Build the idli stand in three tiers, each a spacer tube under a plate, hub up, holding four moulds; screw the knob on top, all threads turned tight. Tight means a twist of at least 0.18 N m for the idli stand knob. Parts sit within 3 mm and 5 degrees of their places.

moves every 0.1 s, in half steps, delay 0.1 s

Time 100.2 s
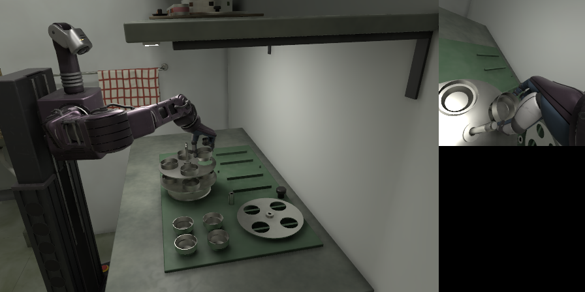C523 R486605485500600500578500562035t514506605i513570605m506537553r492535547l482535542e440557409

R499498503
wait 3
R501516504
R503530503
R503532503
R501526502
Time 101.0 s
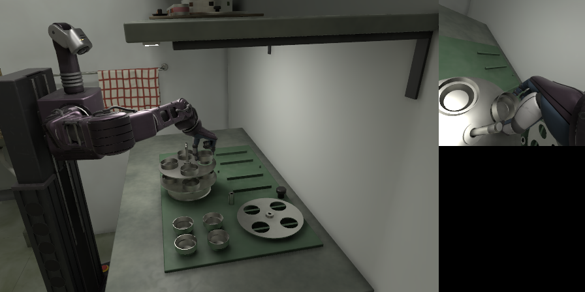C523 R487609485500600500578500562035t514506605i513570605m506537553r492535547l482535542e441558409

R498514501
hold
Rt500512500r499501500
hold
Rt499509500i500491499r500501500
Rt500503500i500497500r501500500
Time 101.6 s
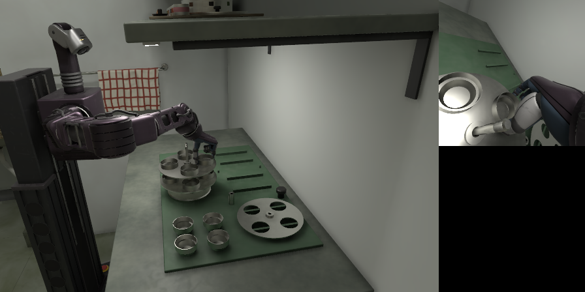C523 R487611485500600500578500562035t513506605i513570605m506537553r491536547l482535542e441560409

R499498503t500499500i500501500r501499500
R499496503t501497500i501503500r500499500
R499492503t501495500i501505500
R501478497501500502500t500493500i500508500m500499504r500499501l500499503
R509464490503500503500t499496500i499506500m500499506r500499505
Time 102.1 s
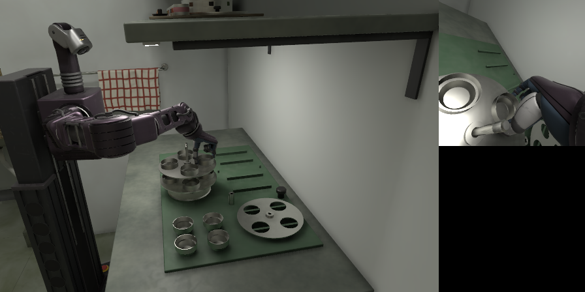C523 R487611485500600500578500562040t514503605i513573605m506537553r492535547l482535542e441560409

R530462466512504510500t499499500m500499506l500498505
R552476438521508518500m500500505l500499502
R567516420529510521500l500500501
R569554420534512522500m500500502r500500502l501500501
R560584431534512522500
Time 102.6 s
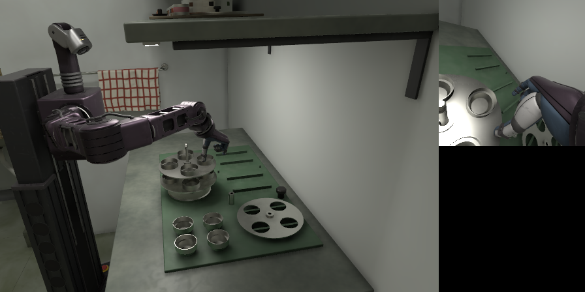C523 R497606474489598515581501559046t513500605i512579605m506536561r492534552l482533547e437563405

R548596444530510519500m500500501l500500501e507564502
R531582463521506511500r500500502l500500501
R517558481513504506500l500500501
R506530494l500499502
R500510500l500500501
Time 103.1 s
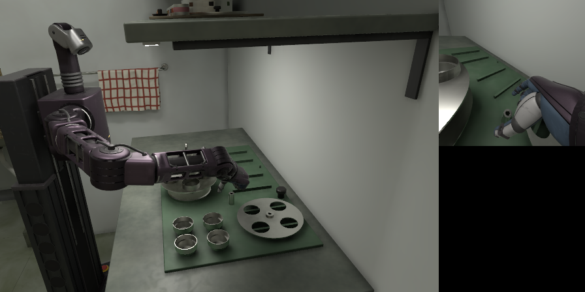C523 R508626461476589538585500553046t513500605i512579605m506536562r492534555l482533548e439578405

Rl500500501
hold
R496502501t500505500i500495500
R498520501t500511500i500488500
R499536503499502503500
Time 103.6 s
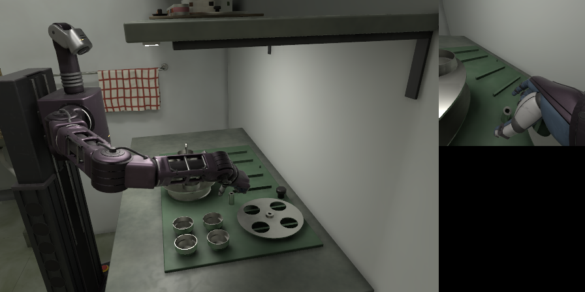C523 R508628461477589539585500552044t513500605i512578605m506536562r492534555l482533550e439579405

R499528504t500509500i500489500
R499510503500500500500t500508500i500488500
Rt500508500i500488500
R498498501t500509500i501487500
Rt500510500i500494500
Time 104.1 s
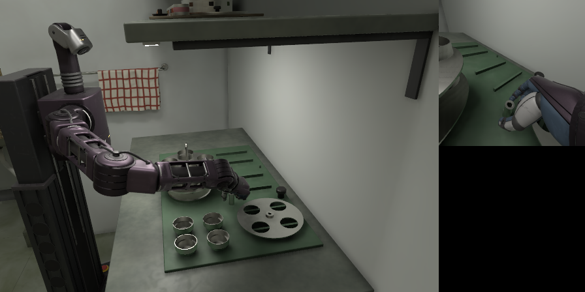C523 R508633461476589539585501552021t513515605i512559606m506536562r492534555l482533550e439581406

Rt500511500i501494500
Rt500504499i501494499
Rt501507498i502489497m500500498r500500498l501500499
Rt501510496i502485495m500500497l501500498
Rt501512497i502487496r500500497
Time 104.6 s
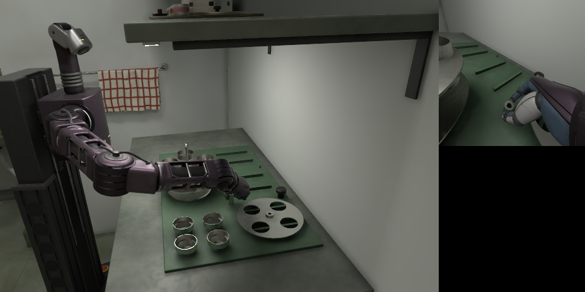C523 R508633461476589539585501552007t513524605i513550606m506536562r492534555l482533550e439581406

Rt501512496m500500497l500500498
Rm500500497r500500498l500500498
R498496501r500500498
R498486501t502511497m500500497r500500498l500500498
R499468503
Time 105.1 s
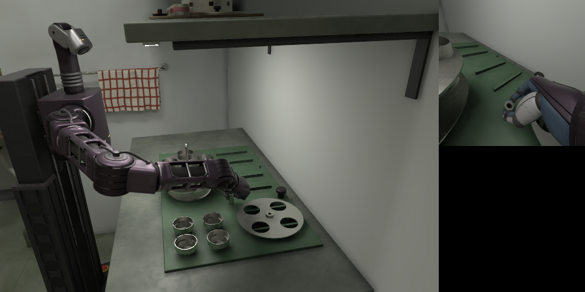C523 R508633461476589539585501552006t512525604i514549606m506536557r492534551l482533546e439581406

R491440505m500500497r499500498l500501498
R481418511e486456484
R465396521e478446480
R453384528m500501499r500501498l500501499e470444477
R441384532
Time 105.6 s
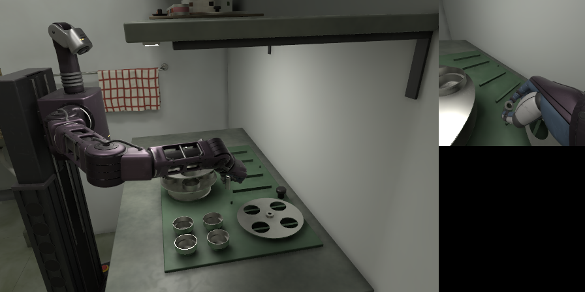C523 R505616463476589539586500552006t513525604i514549606m506536554r491534549l482534544e436573403

R435388538500500500500
R427394544
R419402547
R412422551
R408446553e476468492
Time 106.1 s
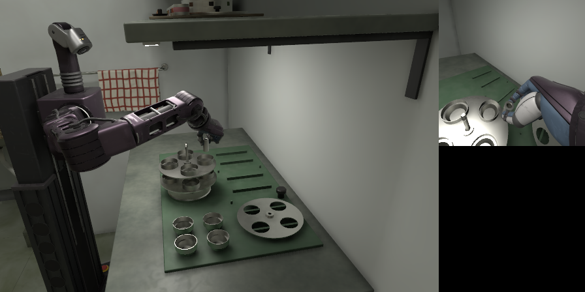C523 R487588473477589539586500551006t513525604i514549606m506537553r492535547l482535543e429561399

R430484541
R455514527
R480518514
R494508506
hold
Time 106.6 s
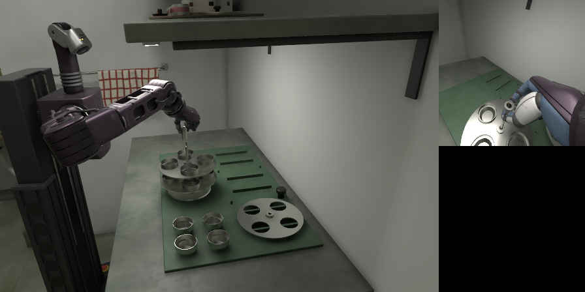C523 R471584481477589539586500551006t513525604i514549606m506537553r492535547l482535543e425557397

hold
hold
R501504502
R501508504
R503510503
R501508504499500498500
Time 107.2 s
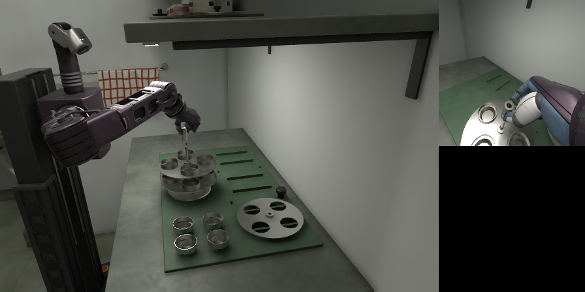C523 R472585481476589539586500552006t513525604i514549606m506537553r492535547l482535543e425558397

R501508504
R501510504t503511497r500501499l500500499
R501510504
R499510503
R499508503
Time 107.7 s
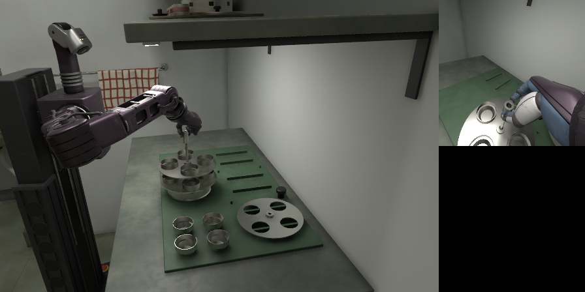C523 R473587482477589539586500552006t514524604i514549606m506537553r492535547l482535543e426559397

R499508503
hold
R499502503
hold
hold
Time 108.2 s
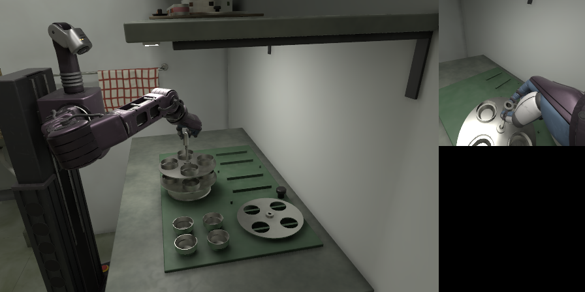C523 R473589482477589539586500552006t515524604i514549606m506537553r492536547l481535542e426559397

R498518501t500511497i502487495
R496538501
R496554501
R498562501
R499552503
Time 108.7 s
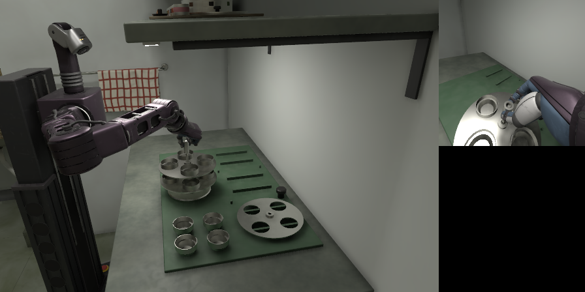C523 R472598482477589539586500552006t514524604i514549606m506537553r492536547l481535542e426562396

R497536503
R497516503500500500500
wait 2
Rt501506499i501494498
Rt501500500i500499500
R499498503t500498500i500502500
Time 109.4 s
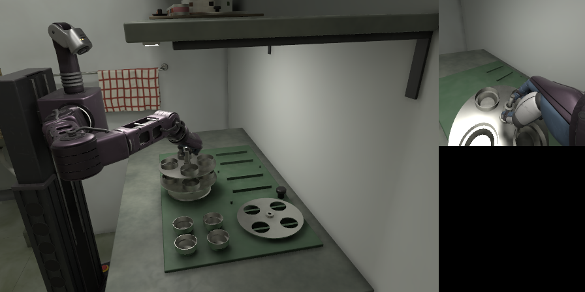C523 R472604482477589539586500552007t513524604i514549606m506537553r492536547l481535542e426566396

R500496500t500496500i499504500
R510490492500504500500t500490500i500513499m500499502r500500501l500500501
R526488478500508500500t500478500i500525499m500500505r500499505l501499504
R552494456500516500500t500470499i500532499m500499506r500499504l500499503e490494495
R575502438500526500500t499477499i499526499m500500505l501499505
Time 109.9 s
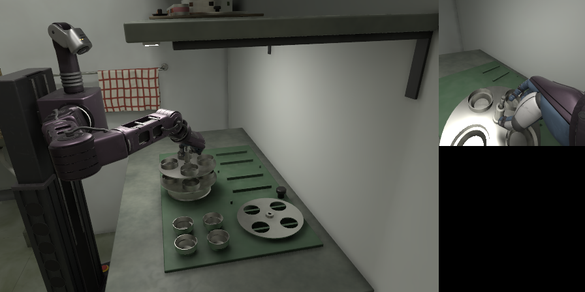C523 R476603478478589540588500548031t513509605i514568606m506537556r492535549l482534545e425565396

R590506431500536500500m499500504r500498503
R594514430498542501500i499504499m499500503r500498503l501499503
R594524432498550501500l500499502
R594534436500558500500r500500502l500500501
R586544445499562498500l500500501
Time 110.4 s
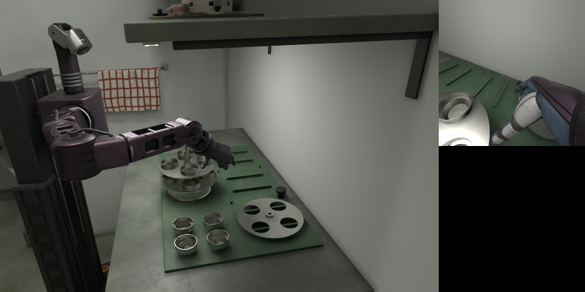C523 R501607460493589545599501513059t512491604i513587604m505536562r492533554l482533549e426566396

R580554452499562498500
R581566453499562498500r500501501
R580572452499558498500e546520534
R578572450497550499500
R573568454499540498500
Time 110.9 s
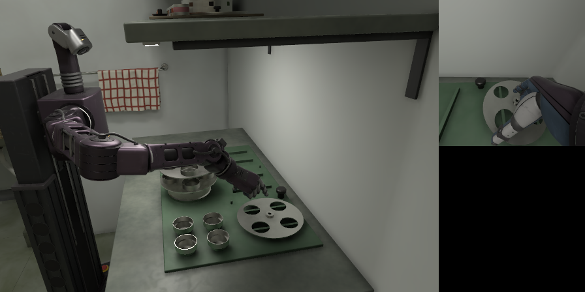C523 R524623446517589542592501460059t512491604i513587604m505536562r492534555l482533550e435570402

R555556465499528498500
R534542477499516498500
R516522490
R502506499
hold
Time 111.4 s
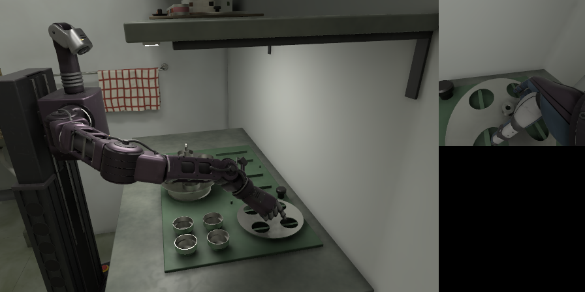C523 R535634438525589539584500445059t512491604i513587604m505536562r492534555l482533550e443576410

hold
R499514503498502501500t500508501i500493501
R501526502t500513501i500492501
R501520502i500493501
Rt500503500i500495500
